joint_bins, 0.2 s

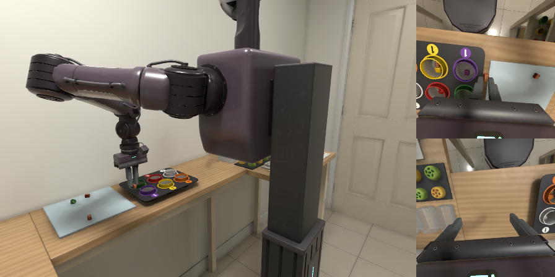R joints 113 61 -120 110 -77 8 139, 446 -299 142, 0 0 -100, 3 100 0, 110. L joints 101 41 -115 109 -71 1 155, 443 173 88, 0 1 -100, 2 100 1, 12. Torso joints 790. Base. Camera -316 565 442, 66 -71 -23, -74 -68 -2

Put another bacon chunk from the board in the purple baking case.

128 128 128 128 128 128 128 254 122 106 134 123 128 127 144 24 128 128 128 128
